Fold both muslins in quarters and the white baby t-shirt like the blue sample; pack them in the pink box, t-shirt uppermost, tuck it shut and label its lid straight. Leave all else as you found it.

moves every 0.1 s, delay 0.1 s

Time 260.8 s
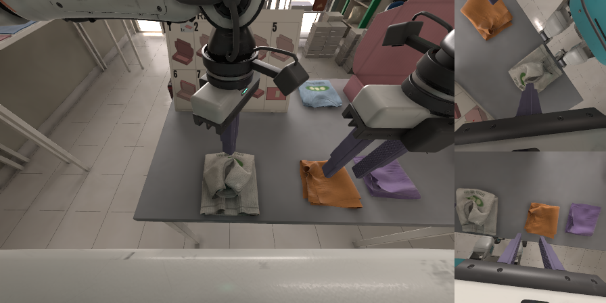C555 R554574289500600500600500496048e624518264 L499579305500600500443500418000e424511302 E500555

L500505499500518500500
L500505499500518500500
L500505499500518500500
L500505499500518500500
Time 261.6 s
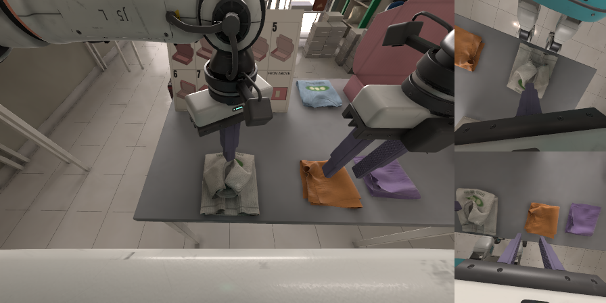C555 R554574289500600500600500496048e624518264 L499584304500600500408500461000e424517303 E500555

L500507499500518500500
L500507499500518500500
L500507499500517500500e501504501
L500507499500515500500e500501500
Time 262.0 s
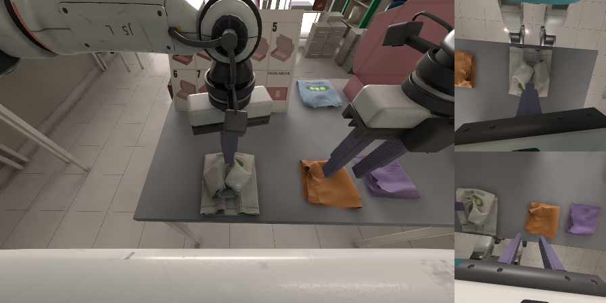C555 R554574289500600500600500496048e624518264 L499587304500600500401500488000e424519304 E500555

L500506499500513500500
L500505500500512500500
L500504500500510500500
L500503500500507500500
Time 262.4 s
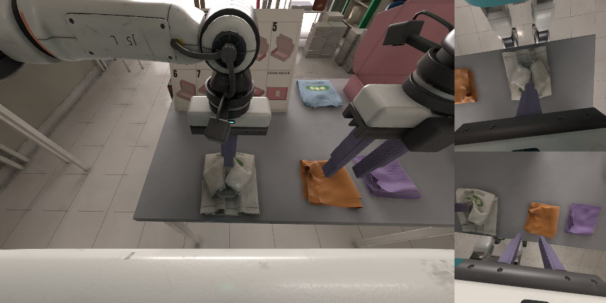C555 R554574289500600500600500496048e624518264 L499589304500600500400500508000e424520304 E500555

L500502500500504500500
L500501500500502500500
hold
hold
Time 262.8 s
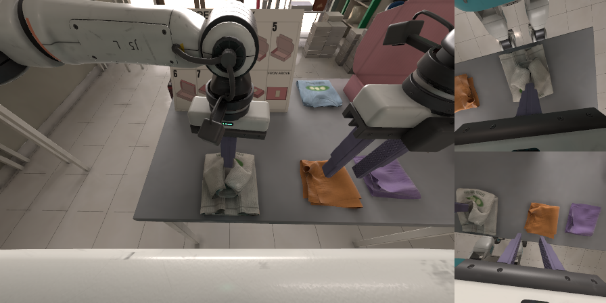C555 R554574289500600500600500496048e624518264 L499590304500600500401500514000e424521304 E500555

L500501500
L500502500500501500500
L499502500
L499503501
L499504501
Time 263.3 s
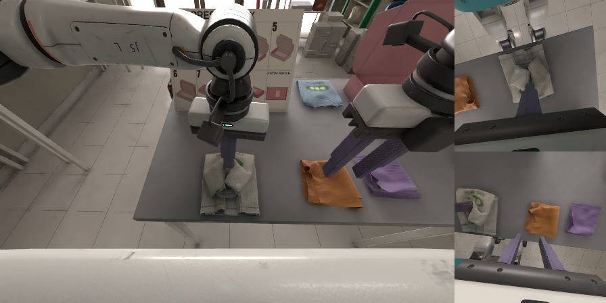C555 R554574289500600500600500496048e624518264 L499591304500600500401500515000e424521304 E500555

L499505501
L500507501
L500508500
L500508499
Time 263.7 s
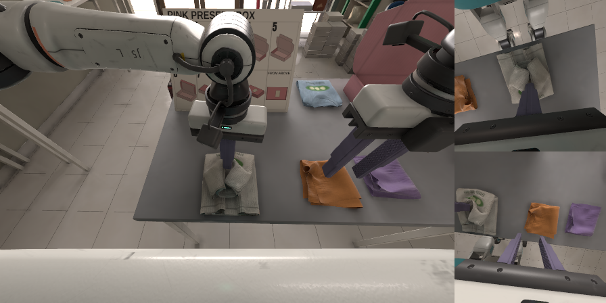C555 R554574289500600500600500496048e624518264 L498593304500600500401500514000e424523305 E500555

L500508499
L500508500
L500507499499500499516
L500506498
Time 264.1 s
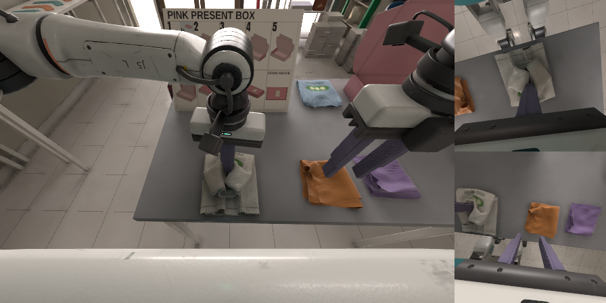C555 R554574289500600500600500496048e624518264 L498597304500600500401500515000e423525305 E500555

L500505497500499500530
L500503495500497500500
L500501493500496500500
L499501493500497500500
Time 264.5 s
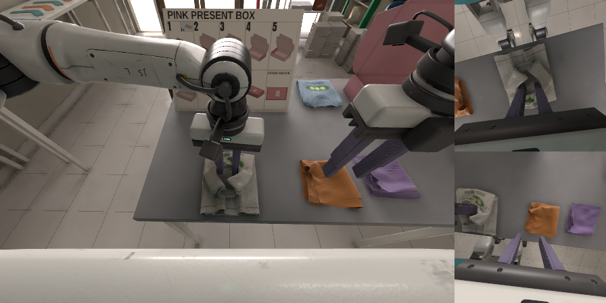C555 R554574289500600500600500496048e624518264 L498599302500600499401501511030e423526305 E500555

L500500493500498500512
L500500493500497500500
L500500492
L500500493500498500500
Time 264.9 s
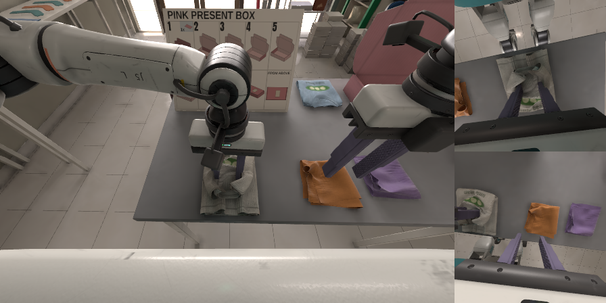C555 R554574289500600500600500496048e624518264 L498599299500600500400501507042e423525305 E500555

L500500494500498500500
L500500495
L500500497500499500500
L500500498
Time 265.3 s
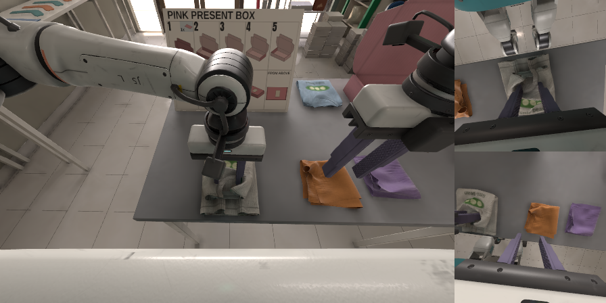C555 R554574289500600500600500496048e624518264 L498599296501600500400501505042e423525305 E500555

hold
hold
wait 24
L500500499500500500514
hold
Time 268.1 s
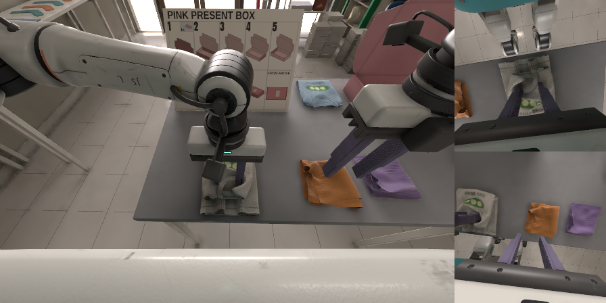C555 R554574289500600500600500496048e624518264 L498599296501600500400501505042e423525305 E500555

L501500498
L501500496
L501500495500499501520
L501500496
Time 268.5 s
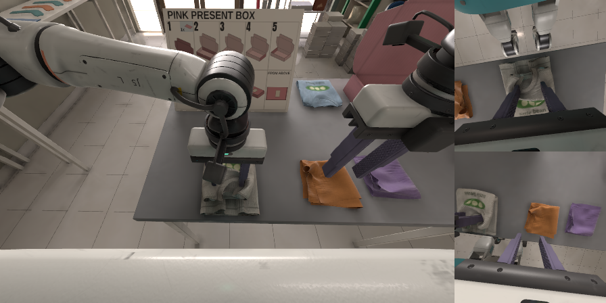C555 R554574289500600500600500496048e624518264 L498599295500600500400500504066e424525305 E500555

L501500496
L501500495
L500500495
L500500495
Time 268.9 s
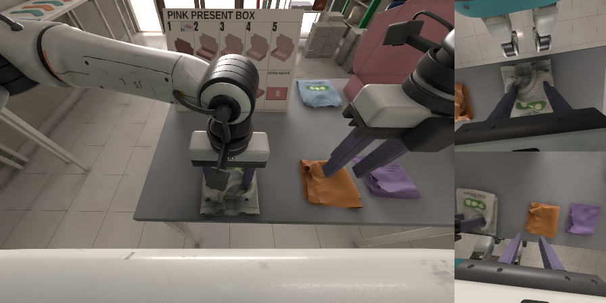C555 R554574289500600500600500496048e624518264 L499599293500600500400500504070e425525305 E500555

L501500495500500500514
L501500495
L500500495
L500500495
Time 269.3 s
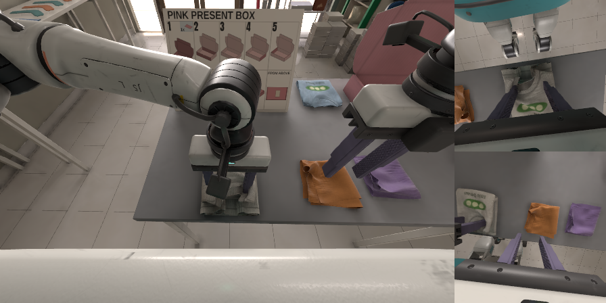C555 R554574289500600500600500496048e624518264 L499599290500600500400500504072e426525305 E500555

L501500496500500500515
L501501496
L500501495500500500512
L499501495
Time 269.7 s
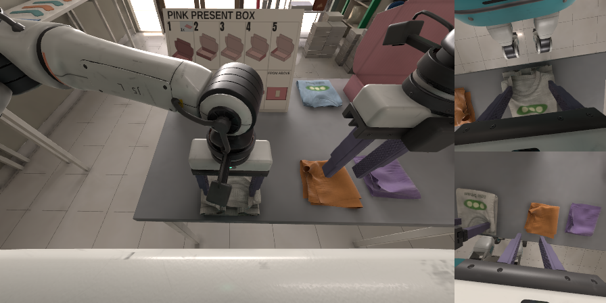C555 R554574289500600500600500496048e624518264 L499599288500600500400500504107e426525305 E500555

L500500496
L500500496
L500500497
hold
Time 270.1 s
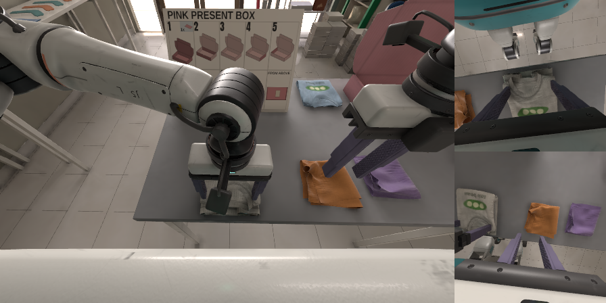C555 R554574289500600500600500496048e624518264 L499599286500600500400500504109e427525305 E500555

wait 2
L500501499500500500514
L501502498
L502503497
L503503497
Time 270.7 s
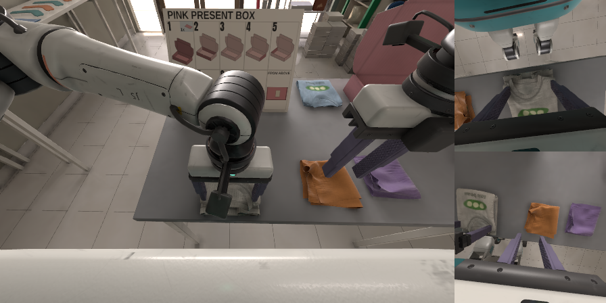C555 R554574289500600500600500496048e624518264 L499600286500600500400500504109e428525306 E500555

L505502497
L506501497
L505500498500500499500
L503500499
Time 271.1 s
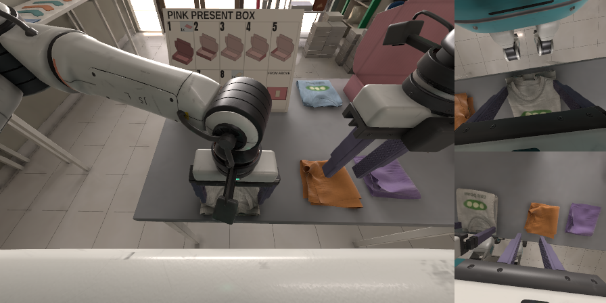C555 R554574289500600500600500496048e624518264 L501600285500600500400500504123e430525306 E500555

L501498499
L501496500
L500494501
L500493501
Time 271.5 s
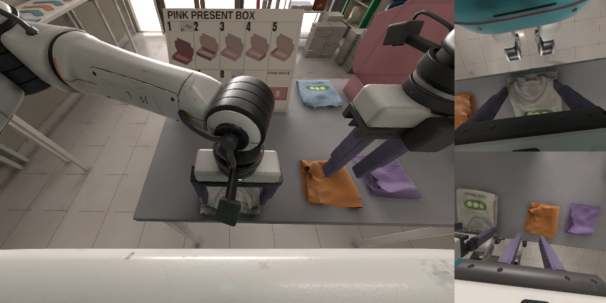C555 R554574289500600500600500496048e624518264 L502599284500600500400500504123e430525306 E500555

L500493501
L500494501
hold
hold
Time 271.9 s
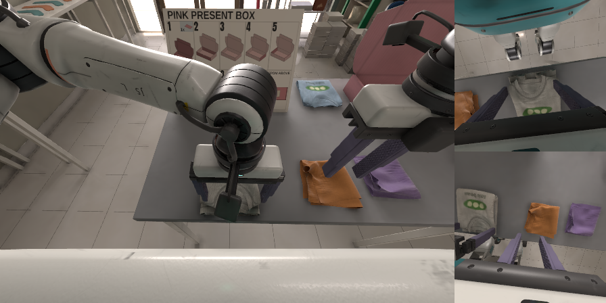C555 R554574289500600500600500496048e624518264 L502596285500600500400500504123e430523306 E500555

hold
L499495501500500500460
L496487502500500500460
L492477504500500501460
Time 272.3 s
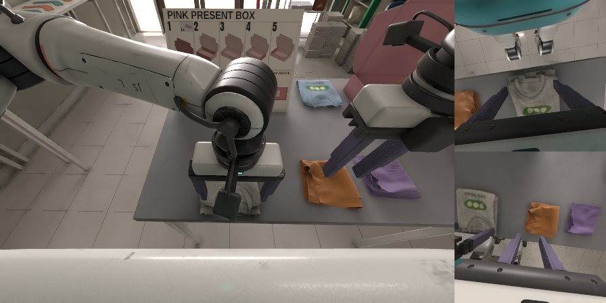C555 R554574289500600500600500496048e624518264 L501594285500600500400500504123e428522305 E500555

L487470507
L482471509500500500460
L478477511500500500461e475488492
L473482513
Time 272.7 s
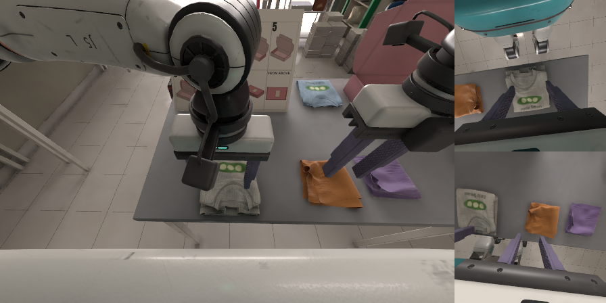C555 R554574289500600500600500496048e624518264 L494582289500600500400500504083e420517303 E500555

L469484515
L464486516
L461488517
L460492518
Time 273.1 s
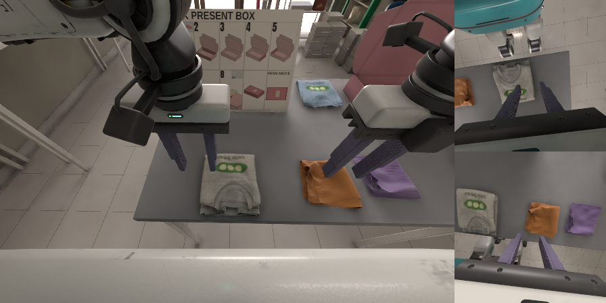C555 R554574289500600500600500496048e624518264 L478576296500600500400500504050e403517297 E500555

L462495517
L471497513
L481499508
L491500504
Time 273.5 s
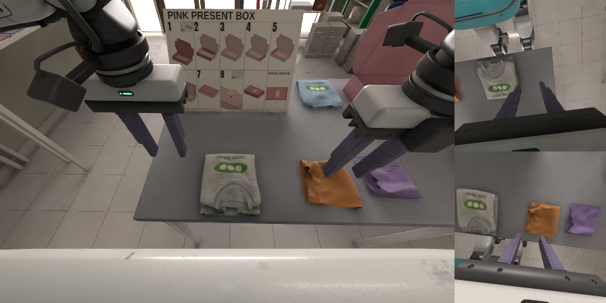C555 R554574289500600500600500496048e624518264 L465574302500600500400500504050e392520291 E500555

hold
hold
hold
B500500498
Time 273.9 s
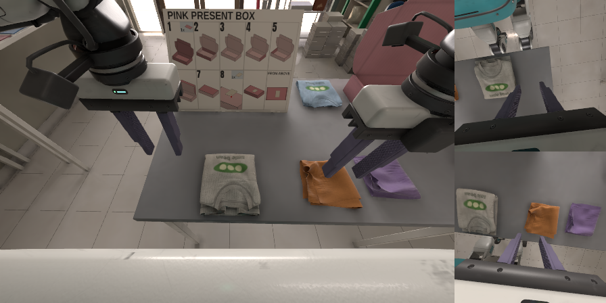C555 R554574289500600500600500496048e624518264 L465574303500600500400500504050e392520290 E500555

B500500494
B500500488
B500500481
B500500473
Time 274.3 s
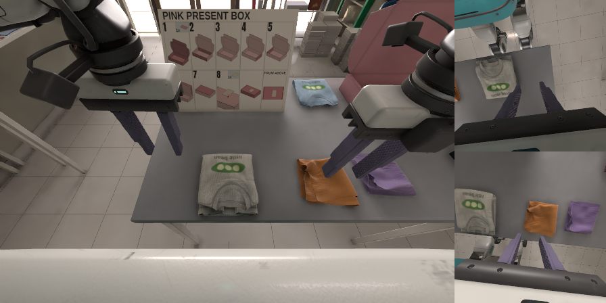C555 R554574289500600500600500496048e624518264 L465574303500600500400500504050e392520290 E500555

L501500500 B500500467
Le501495499 B500500461
B500500456
B500500450
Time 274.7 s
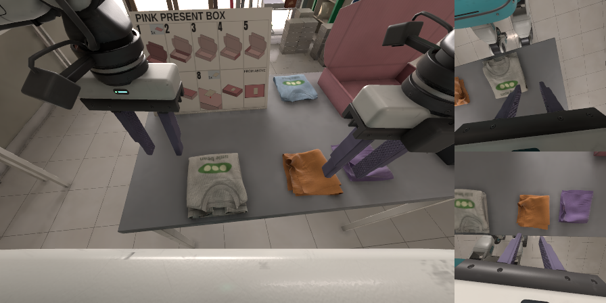C555 R554574289500600500600500496048e624518264 L465574303500600500400500504050e392518290 E500555

R501500500500501500500 B500500445
L501500501 B500500440
B500500435
B500500431
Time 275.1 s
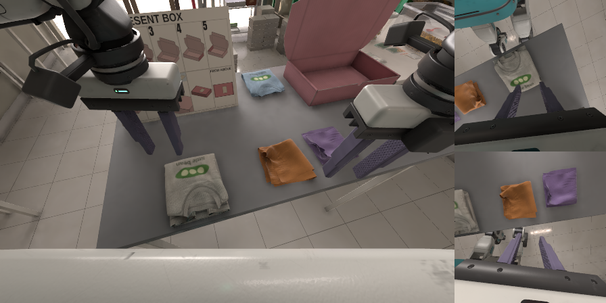C555 R554574289500600500600500495048e624518264 L465574303500600500400500504050e392518290 E500555

B500500428
R500500499 B500500425
B500500422
B500500420
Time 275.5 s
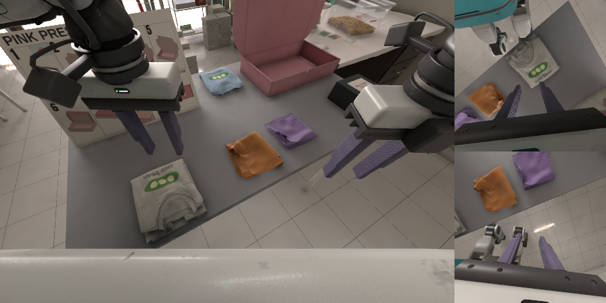C555 R554574288500600500600500495048e624518264 L465574303500600500400500504050e392518290 E500555

B500500419
B500500418
B500500417
B500500417
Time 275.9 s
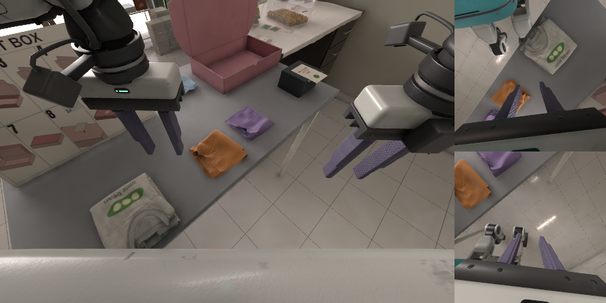C555 R554574288500600500600500495048e624518264 L465574303500600500400500504050e392518290 E500555

B500500418
B500500419
B500500421
B500500424
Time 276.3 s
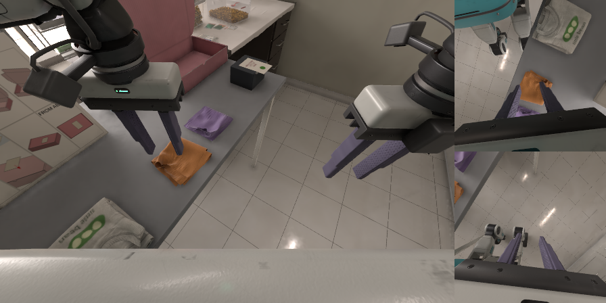C555 R554574288500600500600500495048e624518264 L465574303500600500400500504050e392518290 E500555

B500500426
B500500429
B500500433
B500500438
